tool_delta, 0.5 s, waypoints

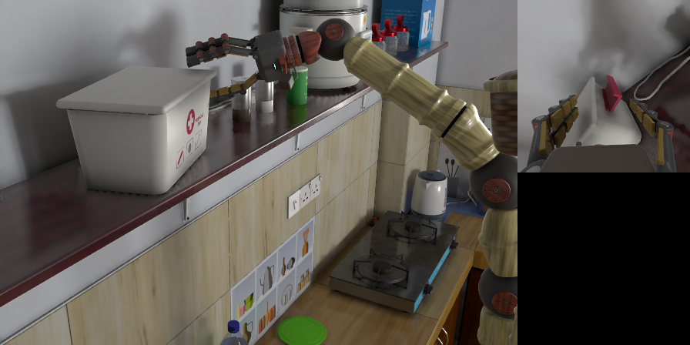R -117 257 1169, -96 27 1, 23 80 55, 105. Camera 2175, 0 37 93, 100 0 0

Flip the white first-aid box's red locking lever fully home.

R504496539501500495486
